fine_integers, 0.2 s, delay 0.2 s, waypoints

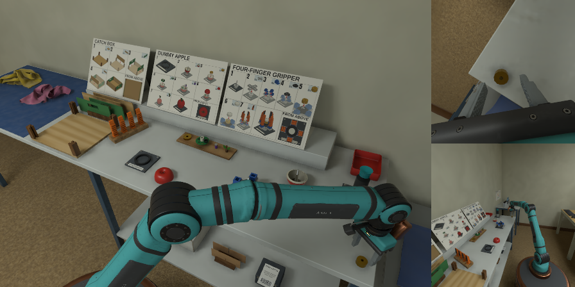R 913 222 57, 0 0 -100, -50 87 0, 62. Base. Camera 563 -353 891, -13 78 -61, 99 15 -3
91324,22210,5679,8110,-30329,0,6162,0,0,0

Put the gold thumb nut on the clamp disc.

91540,22026,4772,8115,-30350,24,5162,76,7,1
